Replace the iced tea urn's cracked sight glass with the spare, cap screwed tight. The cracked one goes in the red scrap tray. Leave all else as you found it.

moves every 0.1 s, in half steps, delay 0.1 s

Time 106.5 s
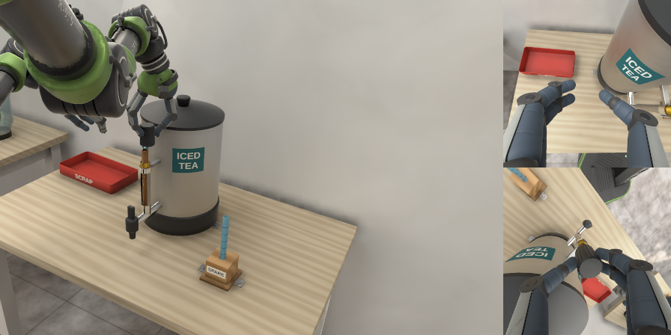C527 R449589481482598491411480458024t500479644i512520646m488521646e448536393 L410601505529581551587500451034t500526645i512475647m488475647e382571400

R586438418508520492500 L584438400494530500500
R596442410510524490500 L580438402492530500500
R602448406516526488500 L580452408494528500500
R606454408520528486500 L580476416496524498500
R612460410524530484500 L579516436502518496500
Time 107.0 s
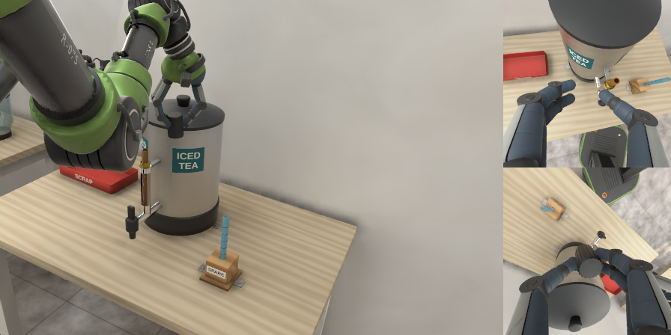C527 R470575464489599502404490473024t500479644i512520646m488521646e454549380 L428589484538583541575498434034t500526645i512475647m488475647e380571393

R616464414528532481500 L573550457508510496500
R620468418530532481500 L558570483510504496500
R622472420530532479500 L544570501510500496500
R622476420528534481500 L532560515
R620478418528534481500 L526550519
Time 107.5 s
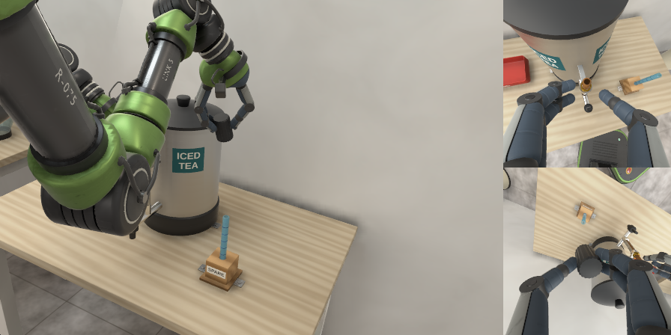C527 R496568447505597525400507496024t500479644i512520646m488521646e460560362 L442600478542580542571500430034t500526645i512475647m488475647e375570387

R620480418528534481500 L518536518
R618482418526534482500 L512524510
R615484422526532482500 L506510504
R607484426524530482500 L504504500
R585488440520524486500 L500500500
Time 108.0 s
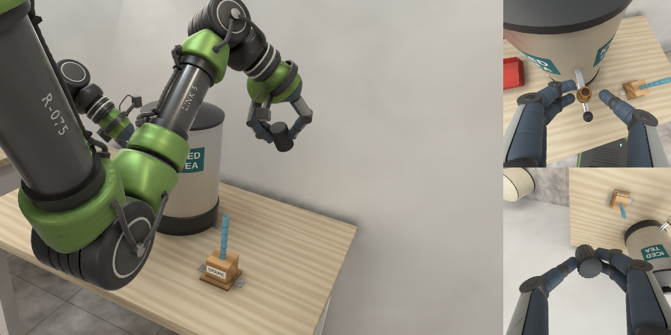C527 R523564430526588540404517524024t500479644i512520646m488521646e464566348 L446607481543580543571500430034t500526645i512475647m488475647e376570390

R561490457514516488500
R534494477508510492500
hold
hold
R498498498500500500500
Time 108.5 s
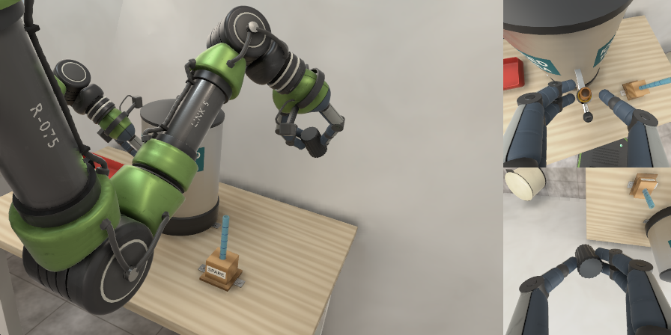C527 R534562423536582544409521535024t500479644i512520646m488521646e464568342 L446607481543580543571500430034t500526645i512475647m488475647e376570391

hold
hold
Lt500494500i500505500m500505500
Li500508498m500508498
Lt500494500i500508498m500508498
Lt500493500i500508498m500508498
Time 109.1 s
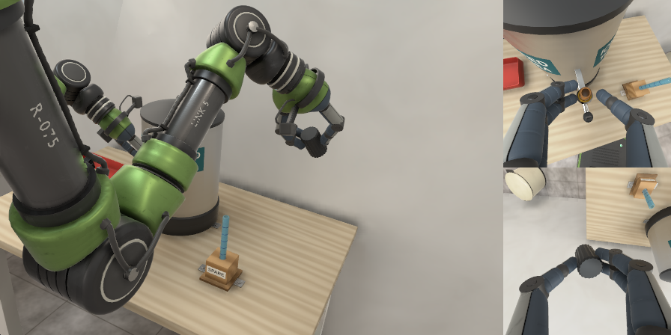C527 R534562423536582544409521535024t500479644i512520646m488521646e464568342 L446607481543580543571500430024t500521645i512480646m488480646e376570391

Lt500493499i500508497m500508497
Lt500493499i500508498m500508498
Lt500492499i500507498m500507498
Lt500492498i500507497m500507497
Lt500492498i500507497m500507497
hold
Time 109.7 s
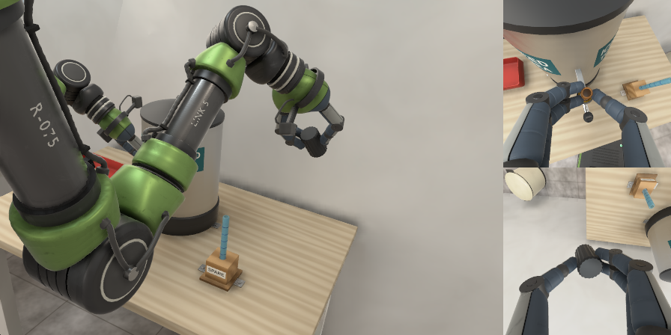C527 R534562423536582544409521535024t500479644i512520646m488521646e464568342 L446607481543580543571500430008t500513645i512488644m488488644e376570391

hold
L500486496
L500468496
L500440496
L500418498
L500400498
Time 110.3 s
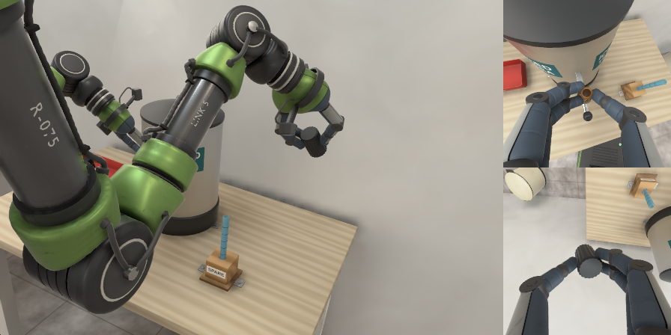C527 R534562424536582544409521535024t500479644i512520646m488521646e464568342 L446601481543580543571500430008t500513645i512488644m488488644e376571391

L500392498
L500388498
L498388498
L498388498
L494394500500498500500
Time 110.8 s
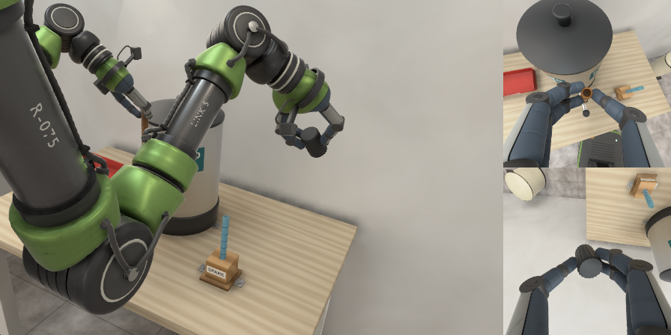C527 R534562423536582544409521535024t500479644i512520646m488521646e464568342 L446577481543580543571500430008t500513646i512488644m488488644e379571398

L480412508500494500500
L462436521500486500500
L437472539500476502500
L417502558498466502500
Rt500521492m500480492 L405522574498462502500
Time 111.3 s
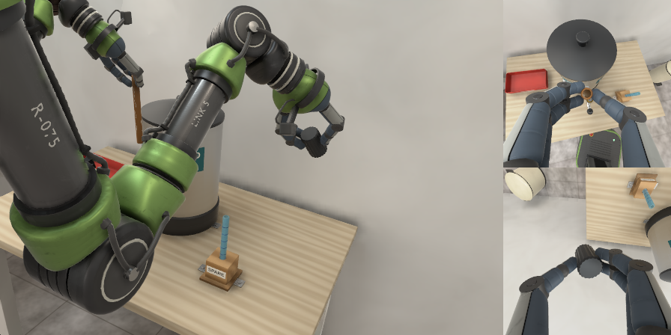C527 R534562423536582544409521535024t500479644i512520646m488521646e464568342 L439562486538580547578500437008t500513646i512488644m488488644e383571407

L406530586498460502500
L412532596500460502500
L420534602500460502500
L426534607500462502500
L430534611500462500500
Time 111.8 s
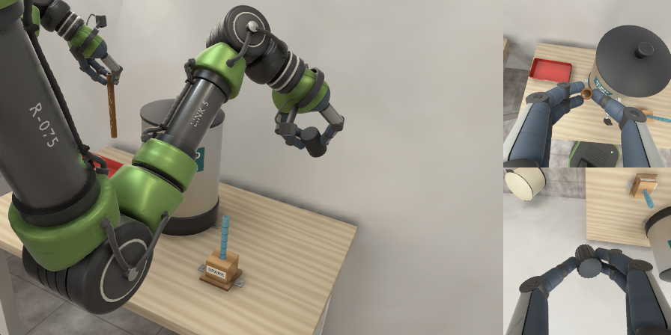C527 R534562423536582544409521535024t500478645i512519646m488520646e464568342 L417570509520581554594500465008t500513646i512488644m488488644e382571413

L434532613500462500500
Ri500483493m500481492 L434532613500462502500
L434530613500464502500
L432530611500464502500
L432530611500462500500
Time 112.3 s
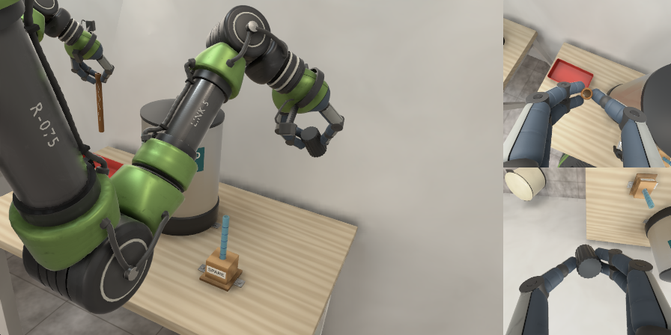C527 R534562423536582544409521535024t500478645i512519646m488520645e464568342 L403577532506582557599500490008t500513646i512488644m488488644e382570423

L430530609498462500500
L428530609498462500500
L428530609500464500500
L428530609500464500500
L430528609500464500500
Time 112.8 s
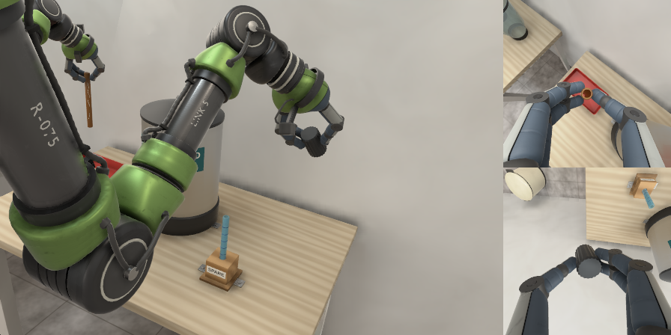C527 R534562424536582544409521535024t500478645i512519646m488520645e464568342 L385585559489583554598500521008t500513646i512488644m488488644e379563443

L434528607500464502500
L442526601500468502500
Rt500523491i500483493 L456520581500474500500
L469512557502482500500
L483504530502490500500
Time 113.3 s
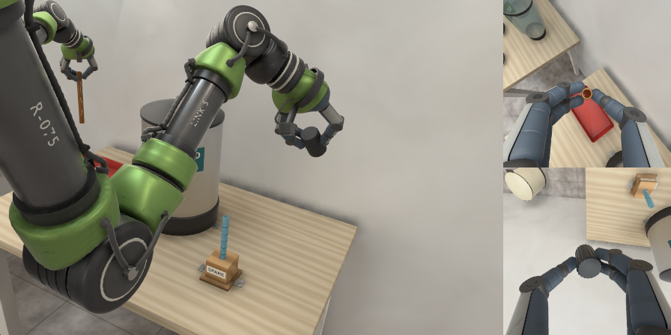C527 R534562424536582544409521535024t500478645i512519646m488520645e464568341 L373591579478584549591500541008t500513646i512488644m488488644e377555457

hold
hold
hold
hold
R500500498 L502500498
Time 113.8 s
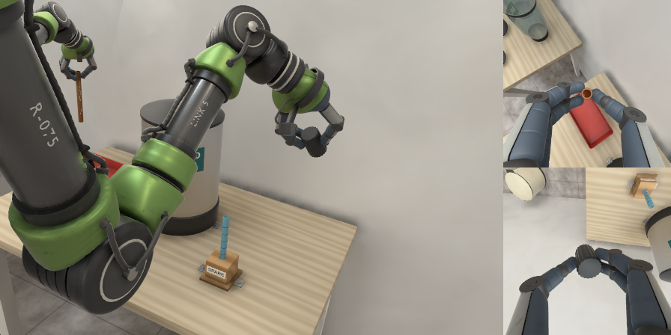C527 R534562423536582544409521535024t500478645i512519646m488520645e464568341 L371591582476584549590500544008t500513646i512488644m488488644e376553460

R500508498e502508502 L500506498e502506502
R500522498e502522502 L500520496e502522502
R498540496e500538502 L500538496e500538502
R500554496e500548498 L500554496e500548502
R500560496e498552496 L500558498e500550502
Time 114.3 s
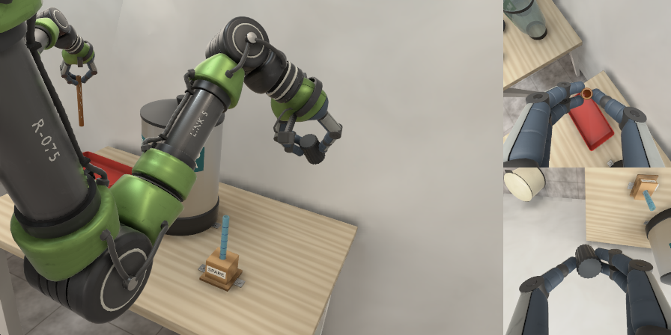C527 R534569424536582544409521535024t500478645i512519646m488520645e464574341 L372598582476584549590500544008t500513646i512488644m488488644e376558460

R500556496e500552500 L500554496e500550502
R500552496e500552500 L500550496e500550502
R500548496e502550502 L500548496e500550502
R500550496e502550502 L500548496e500548504
R500548498e502550502 L500546496e500548504
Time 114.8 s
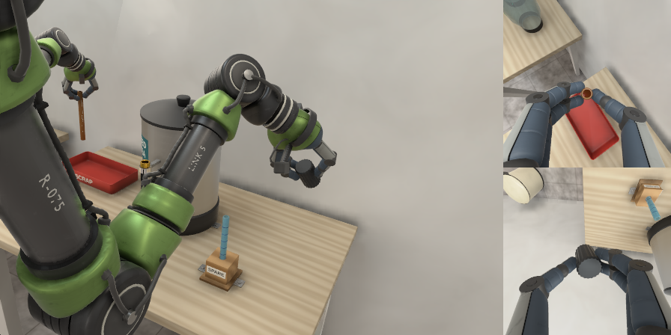C527 R534581423536582544409521535024t500478645i512519646m488520645e464585341 L372610582476584549590500544008t500513646i512488644m488488644e376570460

R498544498e502548504 L500542496e500548504
R498532498e504544510 L500530498e500544504
hold
hold
R500498496
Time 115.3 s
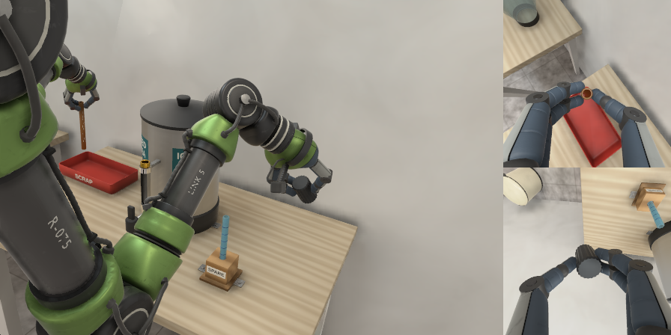C527 R534587424536582544409521535024t500478645i512519646m488520645e464593341 L372616582476584549590500544008t500513646i512488644m488488644e376577460

hold
hold
L500498496
L500500496
L500510498
L498524500
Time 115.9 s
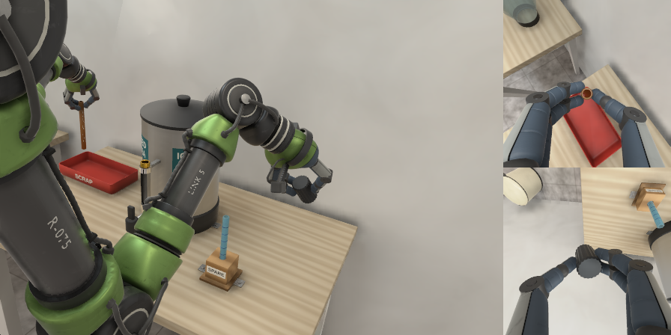C527 R534587424536582544409521535024t500478645i512519646m488520645e464593341 L372616582476584549590500544008t500513646i512488644m488488644e376578460

L498544502
L496558502
L498564502500502500500
L500556500500500500500
L504540492500496500500
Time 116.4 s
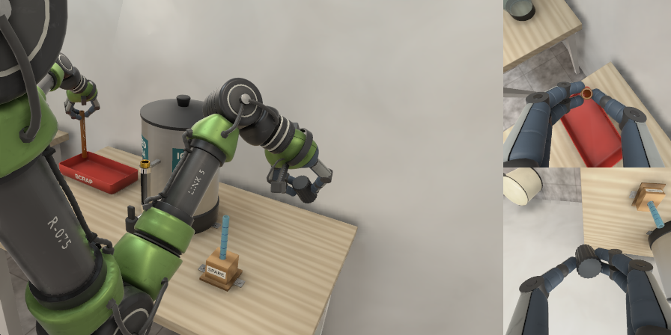C527 R534587424536582544409521535024t500478645i512519646m488520645e464593341 L371626583476584549590500543008t500513646i512488644m488488644e376577461

L512526482500492500500
L519514468500486500500
L527508459500482500500
L539512447498476500500
L549520445498472500500
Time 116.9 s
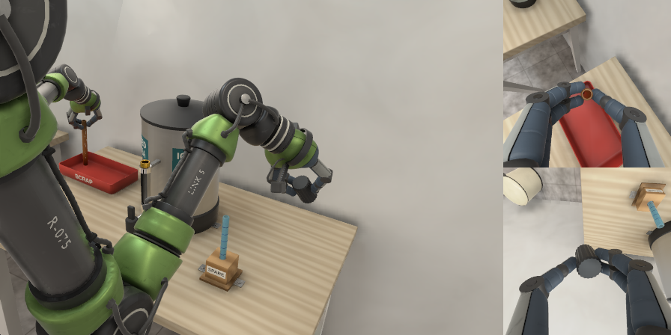C527 R534587423536582544409521535024t500478645i512519646m488520645e464593341 L375633578472584547586500551007t500513645i512489643m488489643e380581455

L559528443498470498500
L563538447500470498500
L563546451500472498500
L563550459500474500500
R500498496 L559556465498478500500
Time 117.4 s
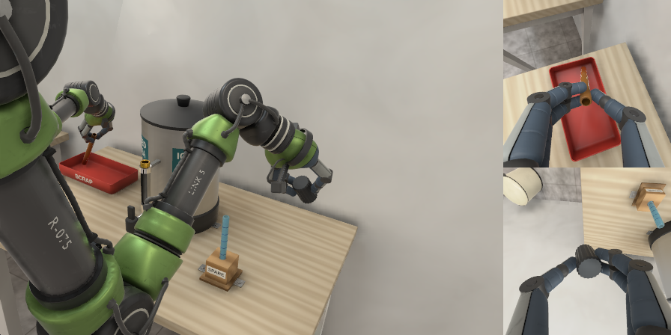C527 R534587424536582544409521535024t500478645i512519646m488520645e464593342 L387640567463584539573500569005t500512645i512491642m488489643e387586446

L555562469498482498500
L547566473498486498500i500502500m500505498
L538568477
L526564482500496498500
L518558484m499507496
